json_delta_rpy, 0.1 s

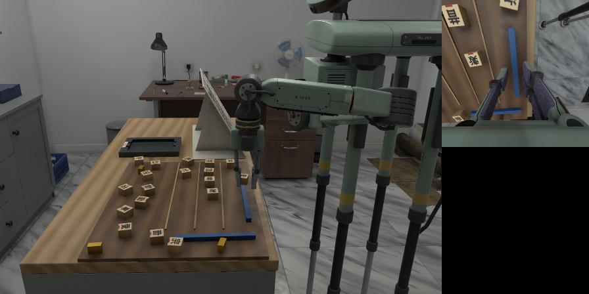R 447 304 77, 0 1 -100, -100 6 0, 28. Base. Camera 519 1206 508, 0 -94 -35, -100 0 0

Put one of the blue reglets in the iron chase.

{"arm": {"position": {"x": 0.9, "y": 3.3, "z": -6.0}, "rotation": {"roll": -0.2, "pitch": 0.0, "yaw": 0.9}}}
